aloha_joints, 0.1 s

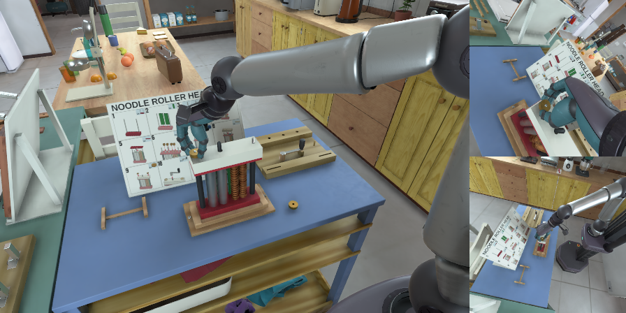R joints -16 18 15 91 -6 36 1, 534 279 241, 0 0 -100, 85 52 0, 18, tips 16 30 124, 25 63 125, 7 64 124, -10 40 61, -21 40 56. Torso joints 606. Base. Camera -16 361 645, 75 -25 -61, -34 -94 -3
[-0.281, 0.306, 0.265, 1.582, -0.099, 0.622, 0.022, 0.19, 0.016, 0.030, 0.124, 0.025, 0.063, 0.125, 0.007, 0.064, 0.124, -0.010, 0.040, 0.061, -0.021, 0.040, 0.056, 0.606, 0.000, 0.000, 0.000]

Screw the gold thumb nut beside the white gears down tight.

[-0.391, 0.296, 0.174, 1.587, -0.222, 0.632, 0.270, 0.02, 0.019, 0.067, 0.106, 0.020, 0.042, 0.117, 0.005, 0.045, 0.116, -0.010, 0.040, 0.059, -0.020, 0.040, 0.054, 0.606, 0.000, 0.000, 0.000]
